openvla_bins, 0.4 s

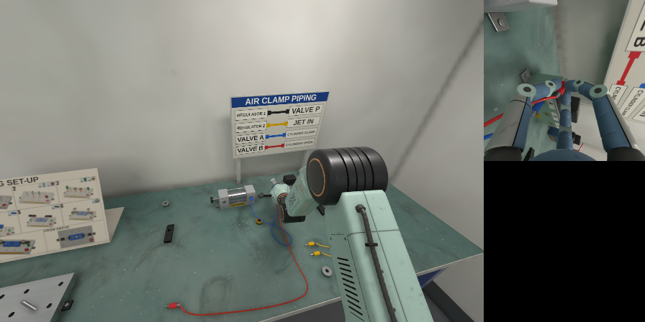R 162 117 884, -6 -25 97, 51 -84 -19, 9, tips 0 -14 147, 8 5 145, -11 9 147. Base. Head -13 33. Camera 1528, 0 -83 -55

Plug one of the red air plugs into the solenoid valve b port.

130 133 131 128 128 128 0 128 128 128 128 128 128 127 128 128 128 128 128 128 128
